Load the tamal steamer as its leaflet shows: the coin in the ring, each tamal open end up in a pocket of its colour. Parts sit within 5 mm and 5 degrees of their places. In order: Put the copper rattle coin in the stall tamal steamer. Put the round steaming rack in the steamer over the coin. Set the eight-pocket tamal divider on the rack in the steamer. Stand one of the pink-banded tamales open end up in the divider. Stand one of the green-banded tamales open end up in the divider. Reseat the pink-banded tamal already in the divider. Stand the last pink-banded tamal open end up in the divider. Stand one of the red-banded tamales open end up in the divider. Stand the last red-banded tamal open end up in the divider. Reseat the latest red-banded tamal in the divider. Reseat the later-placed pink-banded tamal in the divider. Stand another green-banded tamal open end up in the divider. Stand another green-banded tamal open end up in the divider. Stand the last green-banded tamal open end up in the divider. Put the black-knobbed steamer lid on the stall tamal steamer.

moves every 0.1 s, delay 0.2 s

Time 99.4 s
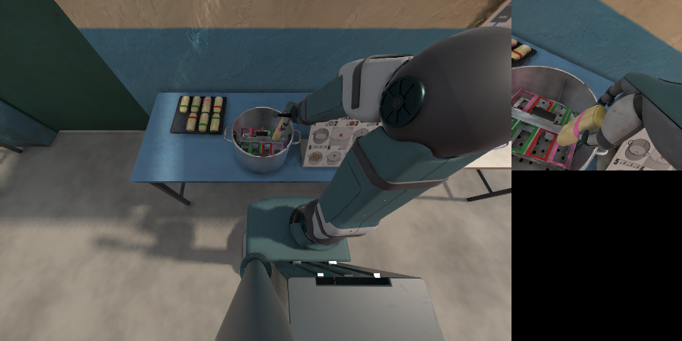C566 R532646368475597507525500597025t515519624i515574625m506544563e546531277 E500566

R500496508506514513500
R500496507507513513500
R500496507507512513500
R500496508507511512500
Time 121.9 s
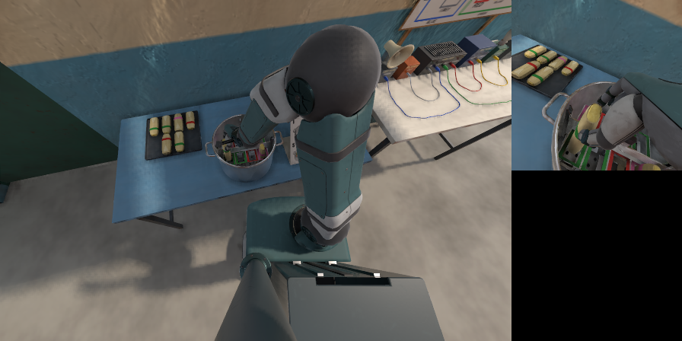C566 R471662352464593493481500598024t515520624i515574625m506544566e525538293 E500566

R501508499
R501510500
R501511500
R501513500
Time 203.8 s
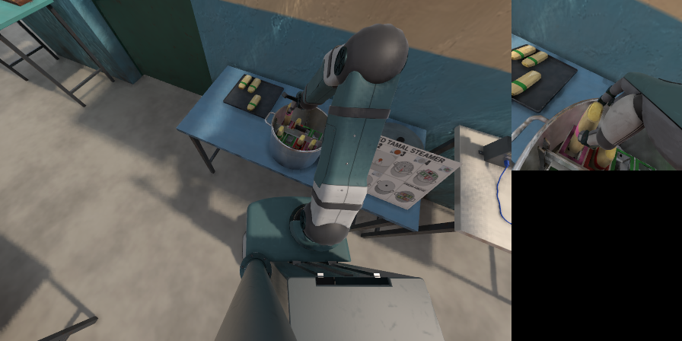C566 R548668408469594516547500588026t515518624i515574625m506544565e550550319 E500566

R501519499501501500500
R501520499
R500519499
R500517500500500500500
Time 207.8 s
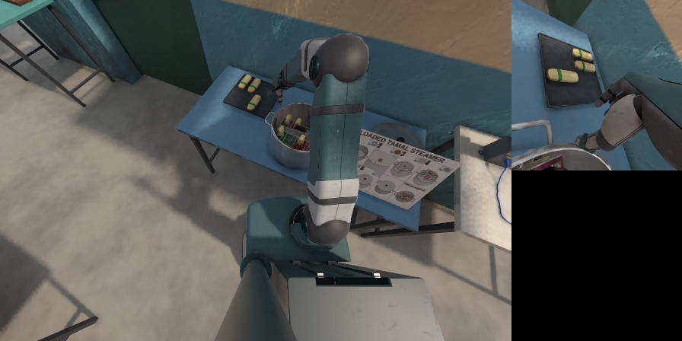C566 R532664424514599504473500596036t515512625i515582625m506544574e541557326 E500566

R486500510505485490500
R485500510506485490500
R485501511507485491500
R485501512507486491500
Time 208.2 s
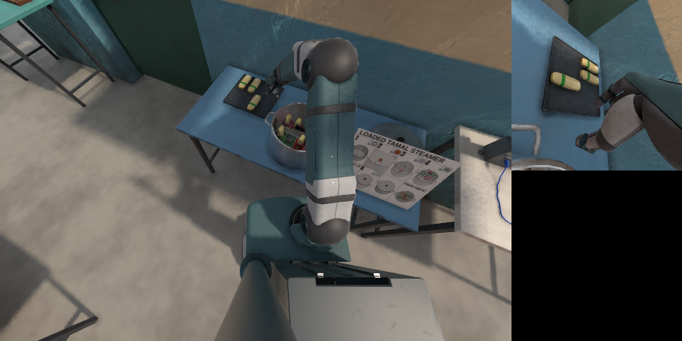C566 R527664428524596511455501589036t515512625i515582625m506544574e539559328 E500566

R485503512508486491500
R484504512509486490500
R484507512509486490500
R483511513510487491500
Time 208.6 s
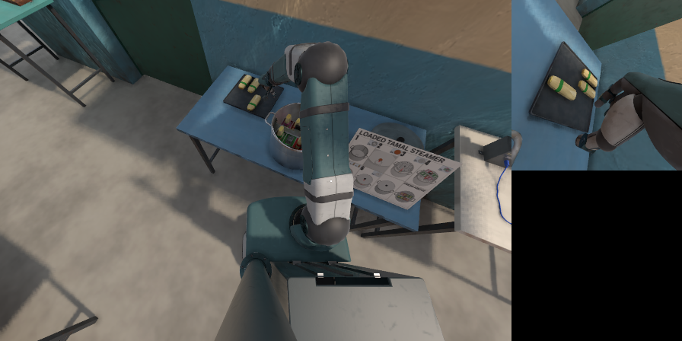C566 R521664434534589529435500576036t515512625i515582625m506544574e536562330 E500566

R483517513511488492500
R484528513511490492500
R485538511510491493500
R490538507506494496500
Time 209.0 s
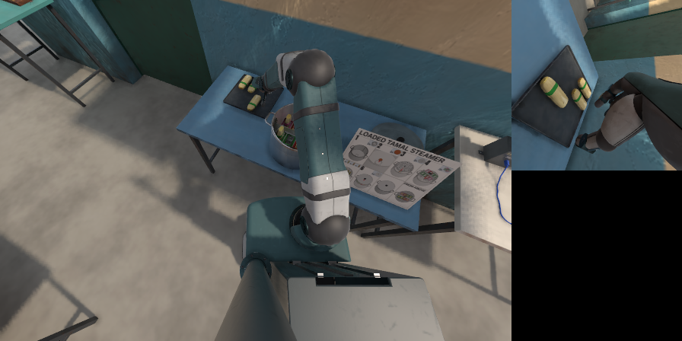C566 R515667439539580545423500564036t515512625i515582625m506544574e532568333 E500566

R495530503503497498500
R498517500
hold
hold
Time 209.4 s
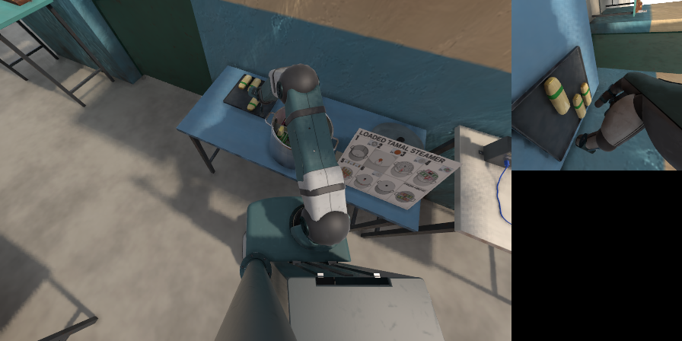C566 R510681444539572558417501556036t515512625i515582625m506544574e529579339 E500566

hold
B501500500
B507500502
B520500505
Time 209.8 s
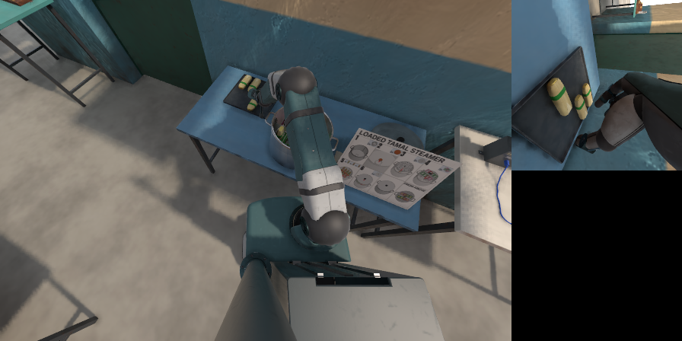C566 R510684444539571559417500555036t515512625i515582625m506544574e529581340 E500566

R500501501500500500500 B534500507
R501503503 B547500507
R501502502 B556500509
B561500512
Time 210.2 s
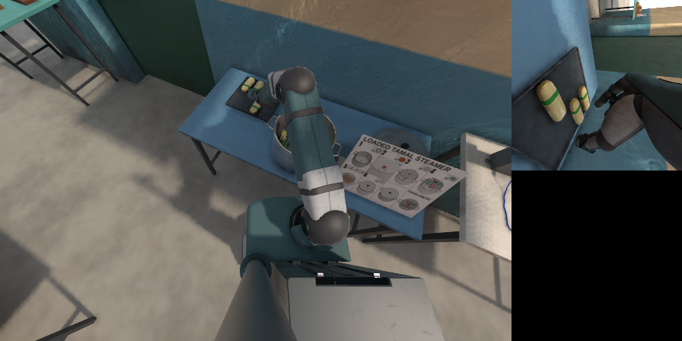C566 R510684444539571559417500555036t515512625i515582625m506544574e529580337 E500566

B562500514
B560500515
B555500514
B546500512
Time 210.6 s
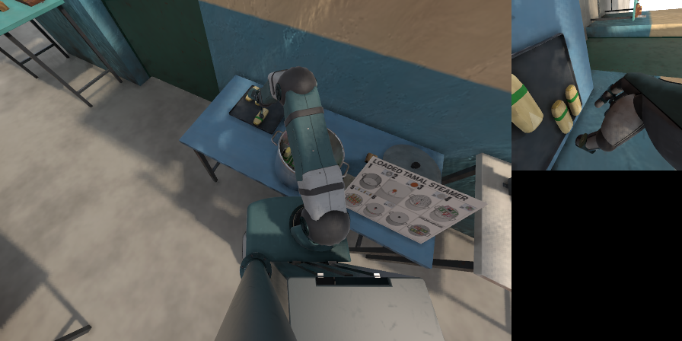C566 R510684444539571559417500555036t515512625i515582625m506544574e529581336 E500566

B534500509
B519500505
hold
hold
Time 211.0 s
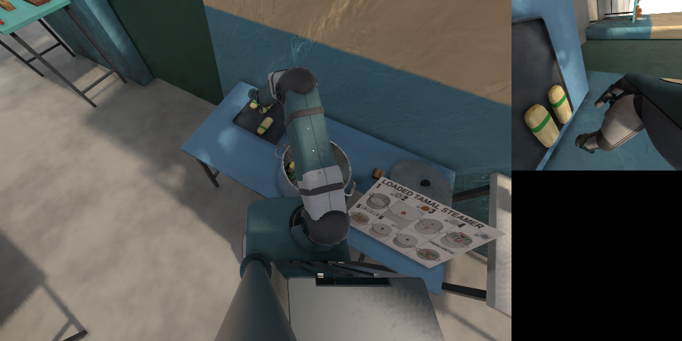C566 R510684444539571558417501555036t515512625i515582625m506544574e529581338 E500566

hold
hold
hold
hold
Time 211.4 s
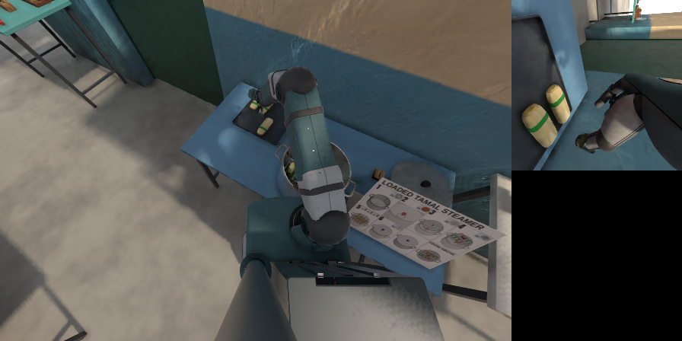C566 R510684444539571559417500555036t515512625i515582625m506544574e529581340 E500566

hold
hold
hold
hold
R500514500
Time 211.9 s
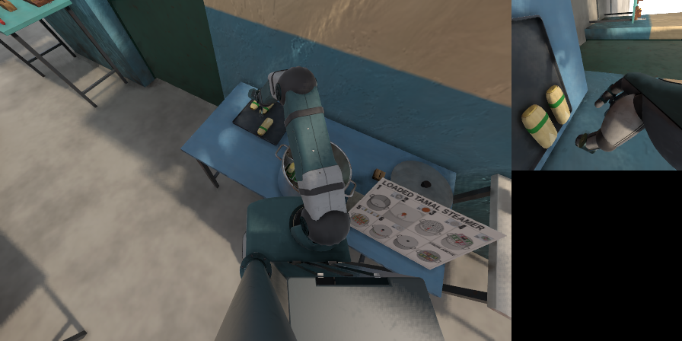C566 R510684444539571559417500555036t515512625i515582625m506544574e529581340 E500566

R500529501
R500541503
R501545505
R504543507501501500500
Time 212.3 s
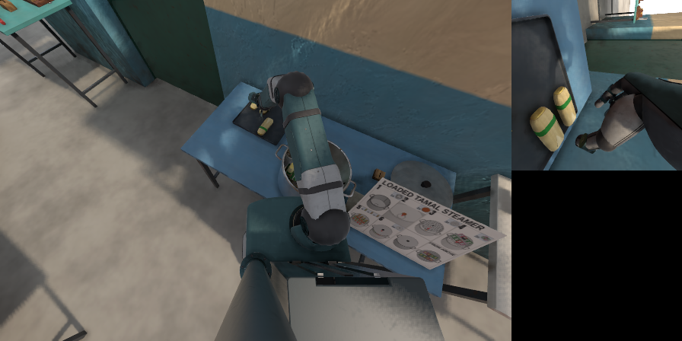C566 R510692444539571558417500555036t515512625i515582625m506544574e528585341 E500566

R507538510
R508531512500502500500
R508525512500502500500
R508520511
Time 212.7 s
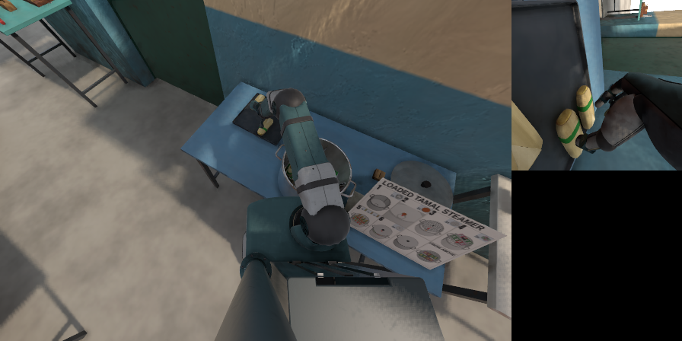C566 R512709448540571558418500557036t515512625i515582625m506544574e529601346 E500566

R507517510501501500500
R506515509
R505513508500501500500
R504508505
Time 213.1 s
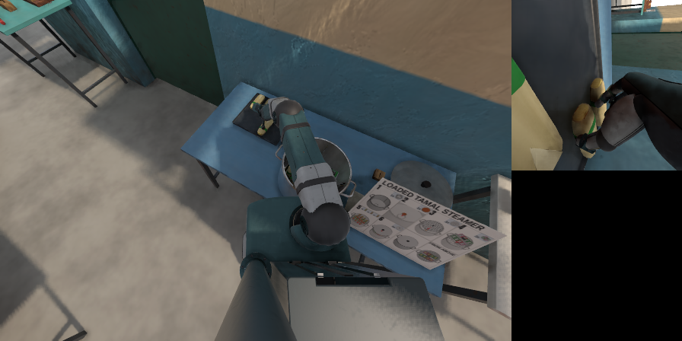C566 R515717453541571557419500558036t515512625i515582625m506544574e530613347 E500566

hold
hold
hold
hold
hold
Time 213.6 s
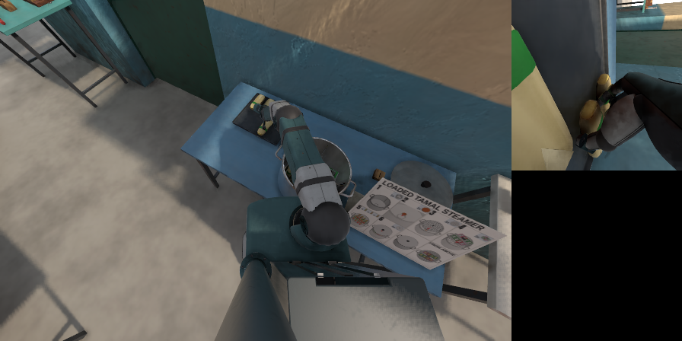C566 R517720454542571557419501559036t515512625i515582625m506544574e531619347 E500566

R499500500
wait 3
Rt500505500i501495500
hold
Ri500495500
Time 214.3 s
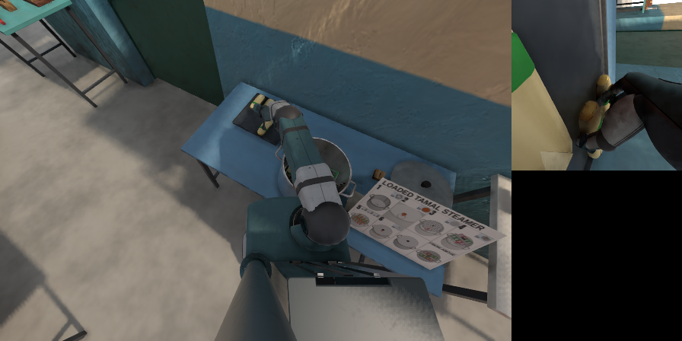C566 R516720454542571557419500559036t515512625i515582625m506544574e531619347 E500566

Rt500504500i500495500
Rt500504500
Rt500499500i500499500
Rt500503500i500497500
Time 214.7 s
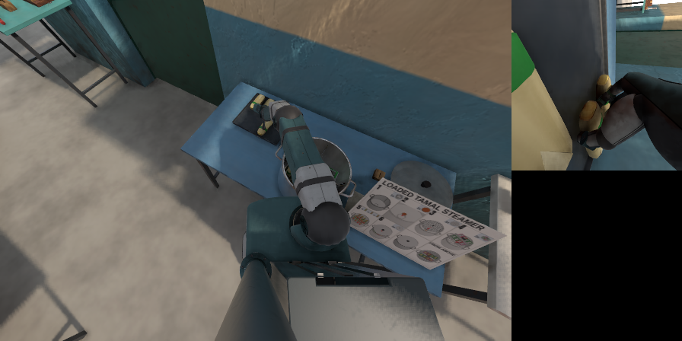C566 R516720454542571557419500559028t515516625i515576625m506544574e531619347 E500566

Rt500506499i500494499m500500497
hold
Rt500507499i501494499m500500497
Rm500500497
Rm500500497
Rm500500497
R501492502
R503479504500501501500m500500497
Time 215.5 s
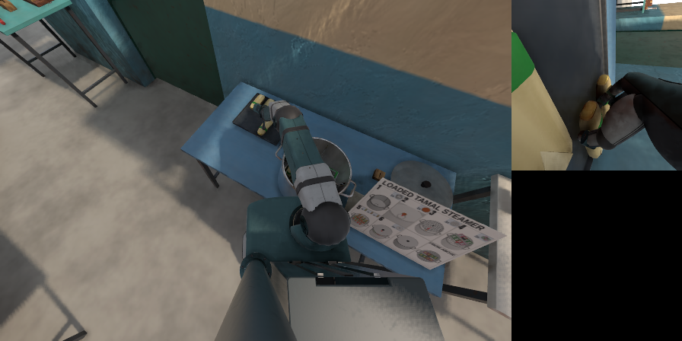C566 R516720454542571557419500559026t515518624i516574625m506544569e531619347 E500566

R505469508
R507466511500501500500
R510467515500502500500
R512469519500502500500
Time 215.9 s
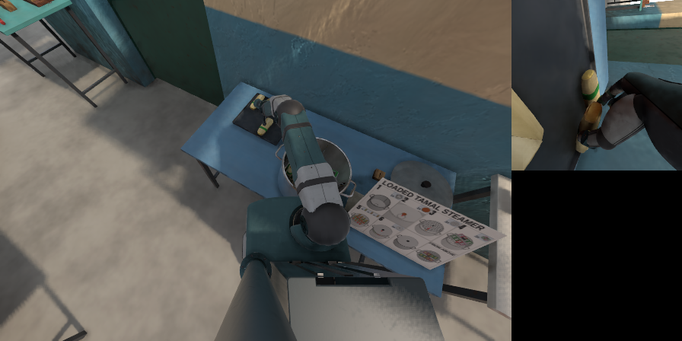C566 R518711457542571557420500560026t515518624i516574625m506544565e531613348 E500566

R515472522500503500500
R516476524500503500500
R514474521
R510466514500502500500
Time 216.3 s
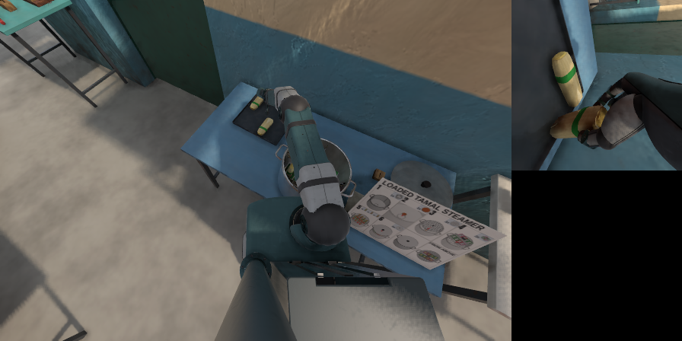C566 R523699465544571555422500563026t515518624i516574625m506544565e534609348 E500566

R509457502500502501500
R512452488497504503500
R516453476495506505500
R521458467493509507500
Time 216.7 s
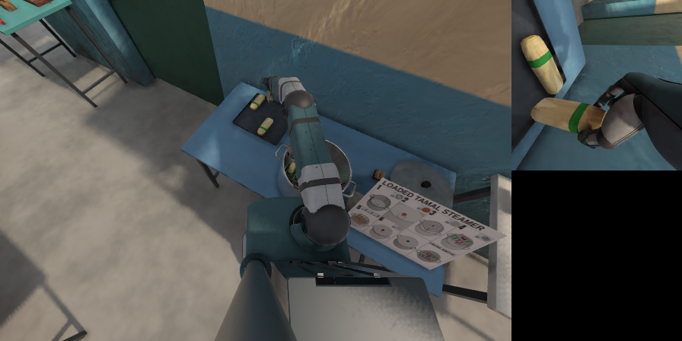C566 R527684468545572553424500565025t516519624i516574625m506544565e536604347 E500566

R525466461491511508500
R528472458490512509500
R529477456491514510500
R529481456491515511500
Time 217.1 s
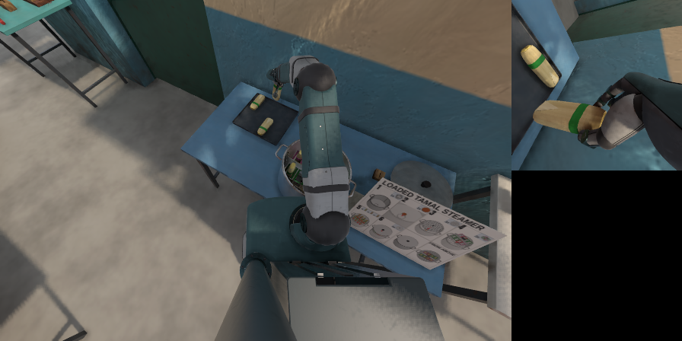C566 R536668454543581540433499574025t515519624i516574625m506544565e540579341 E500566

R528484458492516511500
R528486460493516510500
R527487462493516510500
R526488462494516510500
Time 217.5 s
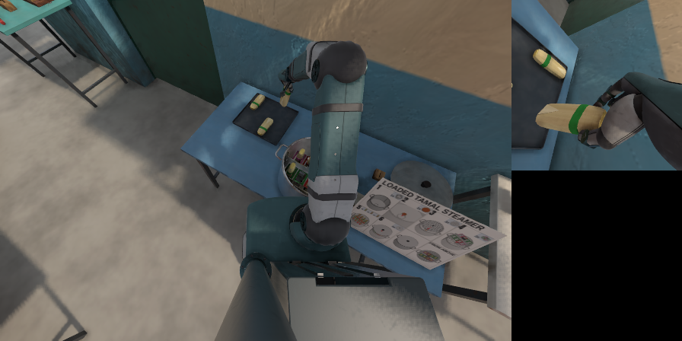C566 R547661436536590522450498587025t515519624i516574625m506544565e545562330 E500566

R525488464495517510500
R525489465496517510500
R524489465497517510500
R523490466498517510500
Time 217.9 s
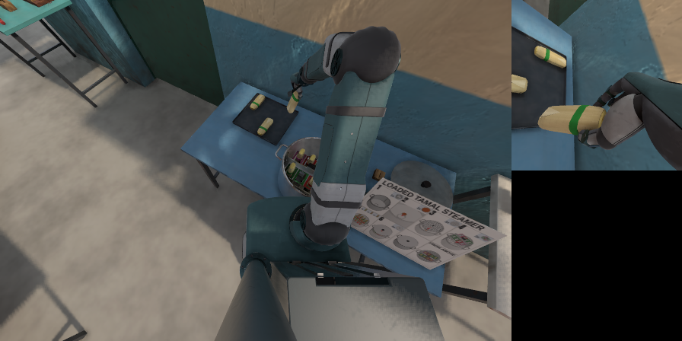C566 R556656420526596509472499596025t515519624i516574625m506544565e550551320 E500566

R523490467498518510500
R523490468498518509500
R522490469499517509500t502506499i500494499m500501500
R521491469500517509500
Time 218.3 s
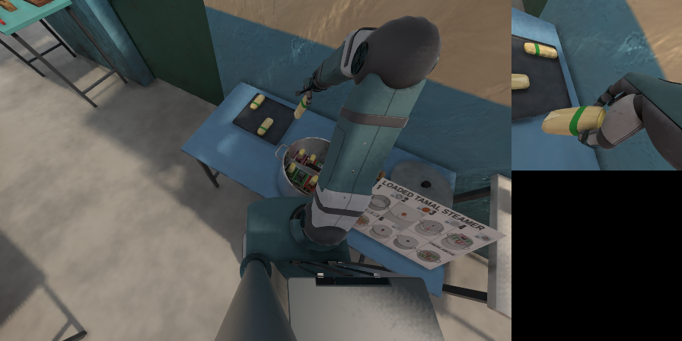C566 R565652406513599501497499600025t515519624i516574625m506544565e553544310 E500566

R521491469501518509500
R521491470501518508500
R521491470501517508500
R520491470502517508500t499505499
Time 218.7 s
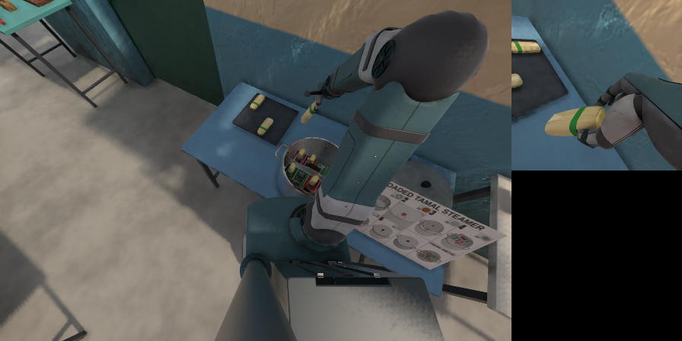C566 R572648393500600501523499597025t517519624i515574625m506545565e555538300 E500566

R520491469503517507500
R520491469503518507500
R520491469504518507500
R520491470504518507500
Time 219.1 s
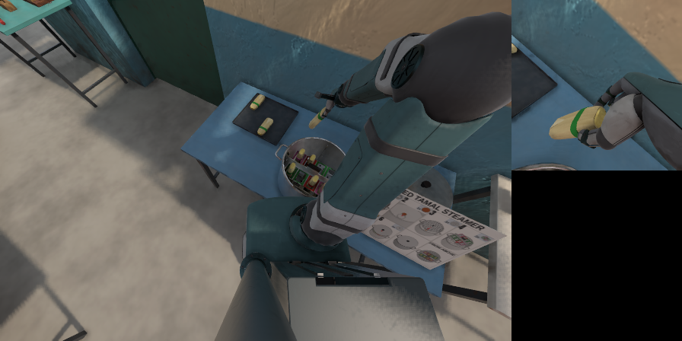C566 R580644380490599506546499589025t516519624i515574625m506545565e555534289 E500566

R520491470504517506500
R520492469505517506500
R520492469505518506500
R519492469506517505500
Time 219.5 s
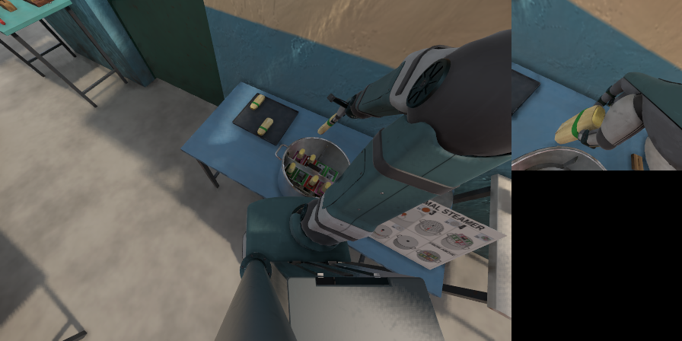C566 R587640368482597517567499574025t515519624i515574625m506545565e553531278 E500566

R517492473505515504500
R514494477504512503500
R510496485503508502500
R505498493501504501500
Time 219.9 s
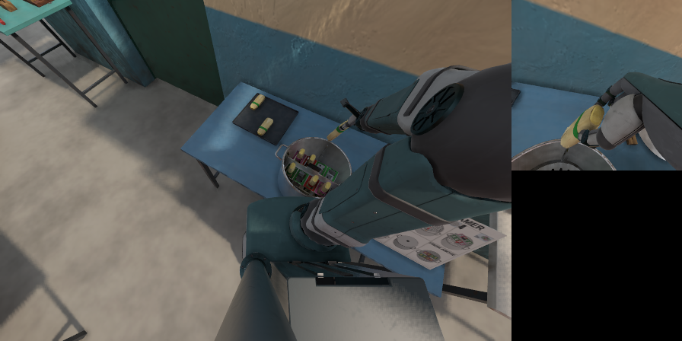C566 R593638358481594528581500558025t515519624i515574625m506545565e549530268 E500566

R503499498
hold
hold
hold
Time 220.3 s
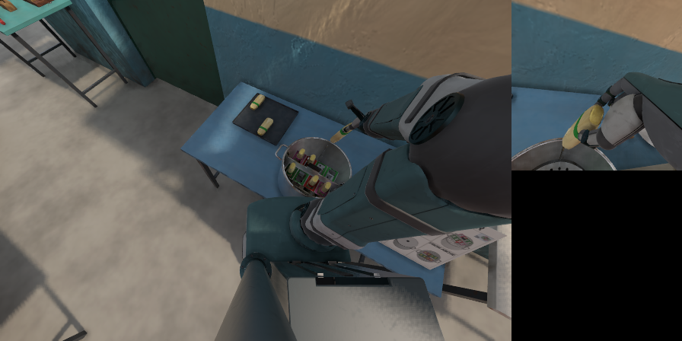C566 R596637354481593532586500552025t515519624i515574625m506545565e547530265 E500566

B499500500
B490500500
B475500500
B460500499
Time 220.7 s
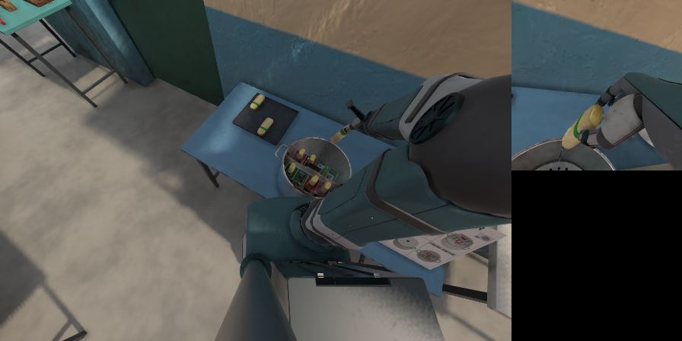C566 R596637354481593532586500552025t515519624i515574625m506545565e548530265 E500566

B453500499
B453500499
B462500499
B476500499
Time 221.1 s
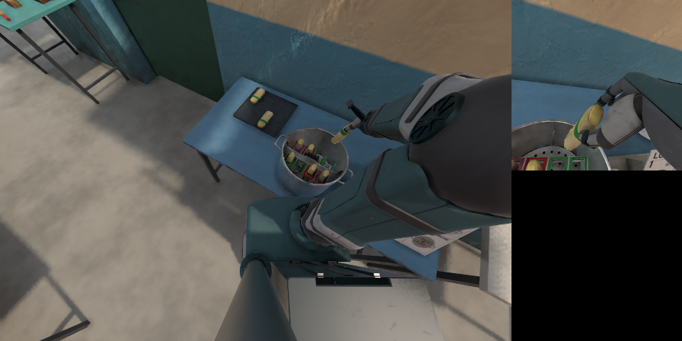C566 R596636354481593532586500552025t515519624i515574625m506545565e548530265 E500566

hold
hold
hold
hold
